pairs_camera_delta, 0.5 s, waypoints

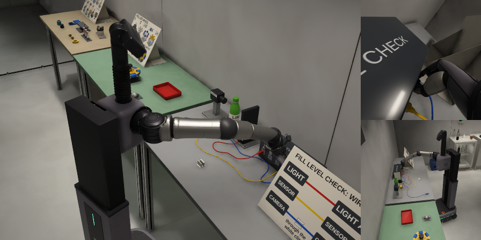R 484 250 1702, 15 82 56, 41 46 -79, 12, tips 13 22 105, 13 54 105, 6 38 53, -9 36 47. Base. Camera 1176, 1 -84 -54

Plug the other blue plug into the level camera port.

position x=-47 y=-25 z=-21 rotation rx=+1.3 ry=-1.1 rz=-2.2 grip=+5 thumb thumb_x=-1 thumb_y=-3 thumb_z=+0 index index_x=-1 index_y=+5 index_z=+0 middle middle_x=+0 middle_y=-1 middle_z=+8 ring ring_x=+0 ring_y=-2 ring_z=+8 | base forward=+0 left=+0 turn_left=+0.0
